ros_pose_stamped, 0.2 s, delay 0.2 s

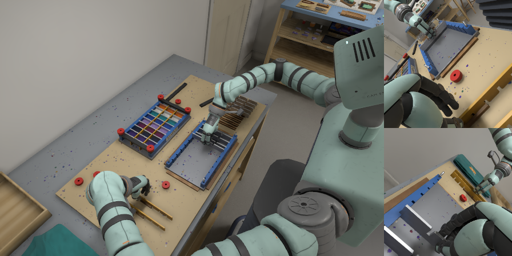R 434 -26 64, -1 6 -100, 5 100 6, 0, tips 12 34 105, 20 46 105, 5 47 105. L 501 288 56, 0 0 -100, 0 100 0, 11, tips 12 -27 105, 20 -51 105, 6 -51 105. Base. Camera 195 530 784, 34 -59 -73, -84 -54 5
right_pose: {position: {x: 0.4343, y: -0.0261, z: 0.0638}, orientation: {x: -0.026, y: -0.999, z: -0.030, w: 0.004}}
right_gripper: {position: 0.0000}
right_thumb: {thumb_x: 0.0124, thumb_y: 0.0341, thumb_z: 0.1045}
right_index: {index_x: 0.0199, index_y: 0.0458, index_z: 0.1051}
right_middle: {middle_x: 0.0049, middle_y: 0.0467, middle_z: 0.1051}
left_pose: {position: {x: 0.5013, y: 0.2884, z: 0.0563}, orientation: {x: -0.002, y: 1.000, z: -0.001, w: 0.001}}
left_gripper: {position: 0.0109}
left_thumb: {thumb_x: 0.0124, thumb_y: -0.0275, thumb_z: 0.1046}
left_index: {index_x: 0.0202, index_y: -0.0509, index_z: 0.1054}
left_middle: {middle_x: 0.0055, middle_y: -0.0510, middle_z: 0.1048}
base: {forward: 0.0000, left: 0.0000, turn_left: 0.000}

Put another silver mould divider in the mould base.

right_pose: {position: {x: 0.4351, y: -0.0255, z: 0.0506}, orientation: {x: -0.022, y: -0.999, z: -0.031, w: 0.011}}
right_thumb: {thumb_x: 0.0150, thumb_y: 0.0452, thumb_z: 0.1005}
right_index: {index_x: 0.0187, index_y: 0.0400, index_z: 0.1031}
right_middle: {middle_x: 0.0046, middle_y: 0.0408, middle_z: 0.1023}
left_pose: {position: {x: 0.5012, y: 0.2885, z: 0.0563}, orientation: {x: -0.002, y: 1.000, z: -0.001, w: 0.001}}
left_gripper: {position: 0.0115}
left_thumb: {thumb_x: 0.0124, thumb_y: -0.0271, thumb_z: 0.1047}
left_index: {index_x: 0.0203, index_y: -0.0512, index_z: 0.1054}
left_middle: {middle_x: 0.0055, middle_y: -0.0512, middle_z: 0.1049}
base: {forward: -0.0001, left: -0.0001, turn_left: 0.000}
